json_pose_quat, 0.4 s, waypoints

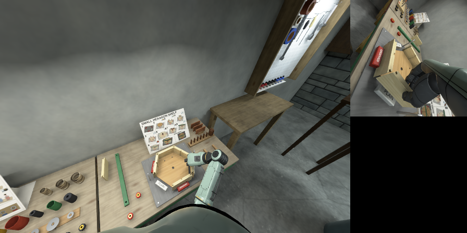R 523 117 122, 37 18 -91, -44 90 0, 12, tips 19 41 148, 31 72 150, 9 72 150, -13 52 67. Base. Head 28 42. Camera 104 39 939, 66 34 -67, 46 -89 0
{"arm": {"position": [0.523, 0.117, 0.122], "rotation": [0.202, -0.218, 0.954, 0.047], "gripper": 0.012, "thumb": [0.019, 0.041, 0.148], "index": [0.031, 0.072, 0.150], "middle": [0.009, 0.072, 0.150], "ring": [-0.013, 0.052, 0.067]}, "base": [0.000, 0.000, 0.000], "head": [0.482, 0.733]}

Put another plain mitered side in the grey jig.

{"arm": {"position": [0.520, 0.128, 0.115], "rotation": [0.200, -0.228, 0.951, 0.056], "gripper": 0.000, "thumb": [0.021, 0.066, 0.139], "index": [0.029, 0.060, 0.145], "middle": [0.008, 0.059, 0.144]}}
